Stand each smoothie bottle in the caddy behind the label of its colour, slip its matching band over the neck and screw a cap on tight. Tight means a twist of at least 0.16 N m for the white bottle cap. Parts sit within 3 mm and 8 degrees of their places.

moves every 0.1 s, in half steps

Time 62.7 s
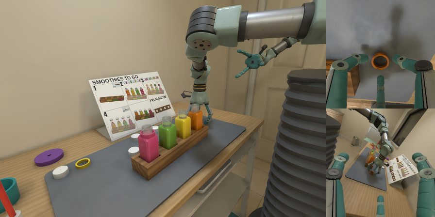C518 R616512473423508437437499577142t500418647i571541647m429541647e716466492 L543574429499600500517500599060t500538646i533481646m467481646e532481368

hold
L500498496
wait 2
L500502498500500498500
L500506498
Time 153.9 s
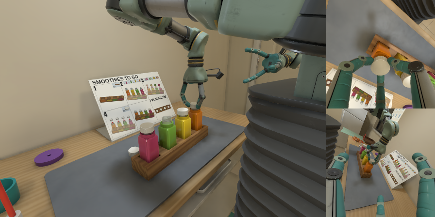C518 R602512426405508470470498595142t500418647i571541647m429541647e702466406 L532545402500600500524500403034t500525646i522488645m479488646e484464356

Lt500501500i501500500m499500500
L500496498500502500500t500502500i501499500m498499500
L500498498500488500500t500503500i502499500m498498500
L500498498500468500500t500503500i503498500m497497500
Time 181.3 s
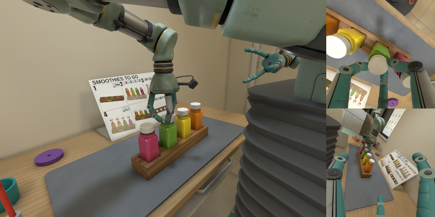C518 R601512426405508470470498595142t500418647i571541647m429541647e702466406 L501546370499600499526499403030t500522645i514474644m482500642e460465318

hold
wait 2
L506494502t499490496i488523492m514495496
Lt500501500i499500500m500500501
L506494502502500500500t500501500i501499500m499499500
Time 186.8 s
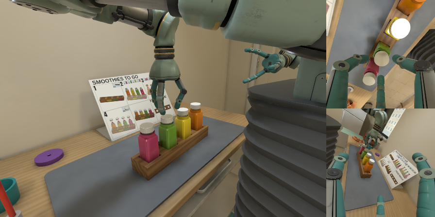C518 R602512426405508470470499595142t500418647i571541647m429541647e702466406 L502536371498600503597501525058t500537647i531481647m468482647e459467315

L507396486535500520500
L511404479537500522500
L516414471539500522500
L516432469533500518500
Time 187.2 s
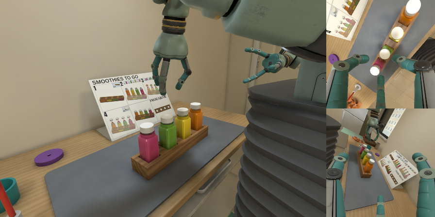C518 R602512426405508470470498595142t500418647i571541647m429541647e702466406 L504519368486596525596508526058t500537647i531481647m468482647e460458307

L511458479
L505482490508500504500
L500496498
L498500500500500500500
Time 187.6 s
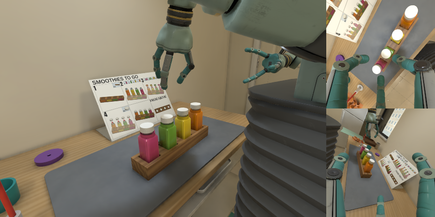C518 R602512426405508470470499595142t500418647i571541647m429541647e702466406 L505513366481592534596510526058t500537647i531481647m468482647e460455304

L500500498
L500498496
hold
hold
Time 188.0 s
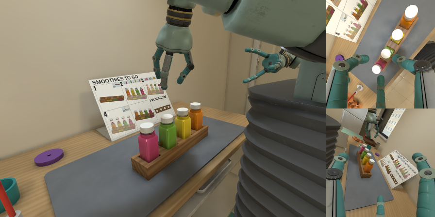C518 R602512426405508470470498595142t500418647i571541647m429541647e702466406 L505514366481592534596510527058t500537647i531481647m468482647e460456304

hold
hold
hold
hold
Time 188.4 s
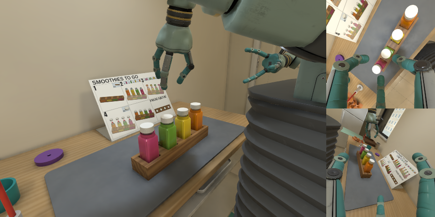C518 R602512426405508470470499595142t500418647i571541647m429541647e702466406 L505514366481592534596510527058t500537647i531481647m468482647e460456304

hold
hold
hold
hold
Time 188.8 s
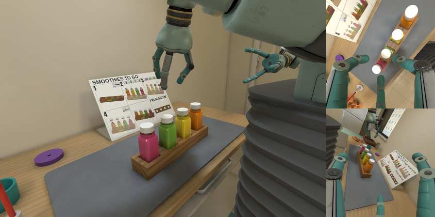C518 R602512426405508470470499595142t500418647i571541647m429541647e702466406 L505514366481592534596510527058t500537647i531481647m468482647e460456304

done
